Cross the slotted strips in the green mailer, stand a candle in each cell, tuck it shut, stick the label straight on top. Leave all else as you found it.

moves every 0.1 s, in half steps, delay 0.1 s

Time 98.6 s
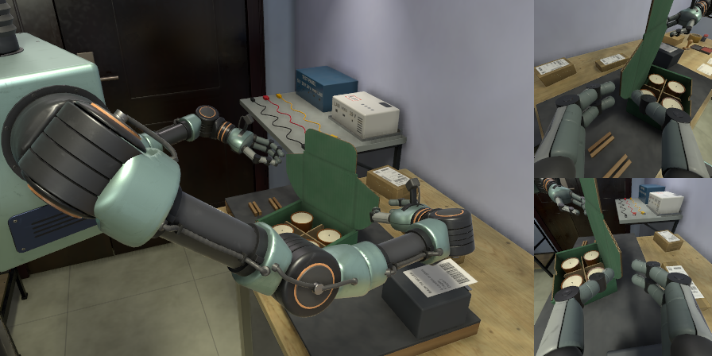C528 R562634462477535591597500525024t500479645i512520646m488520647e505602372 L502634534586536462460499408023t500521646i512481646m488481646e401604496

R500496500503502500500 L504496502
hold
hold
hold
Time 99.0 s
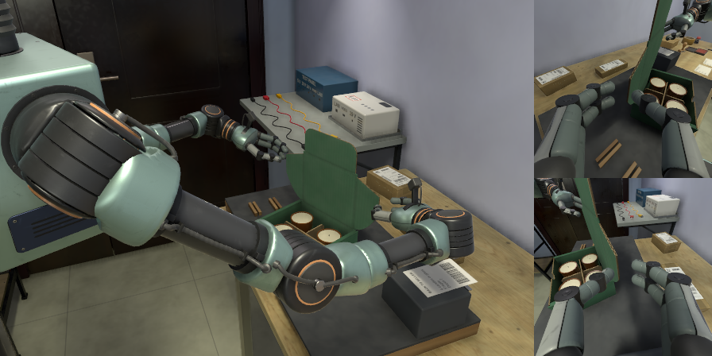C528 R563633463477534591597500524024t500479645i512520646m488520647e505602373 L503633535586534461458500409023t500521646i512481646m488481646e403602497

hold
hold
hold
R496496498
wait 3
R494498505 L501498494500502500500
R490496510t500503500i500497500m500496500 L506498488t500496500i500503500m500504500
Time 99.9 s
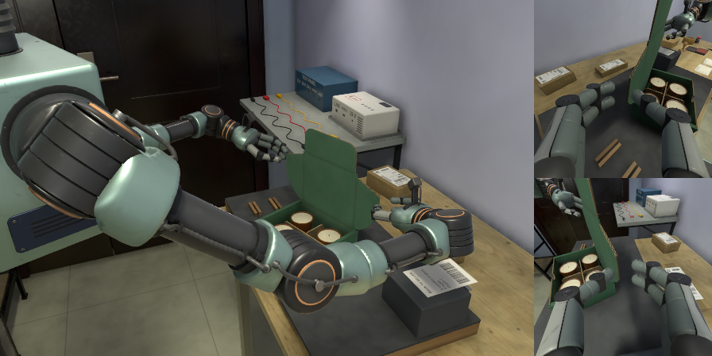C528 R562633463477534591597500524024t500479645i512520646m488520647e505602373 L503633535586534461458500409023t500521646i512481646m488481646e403602497

R484496515t500504500i500496500m500495500 L511498481t500495500i500504500
R479498519t500504500m500495500 L514498476i500504500m500504500
R477498523t500501500i500499500m500499500 L516498475t500497499i500502500
R479496522t500503499i500498500m500497499 L516498475t500494498i500504499m500504499
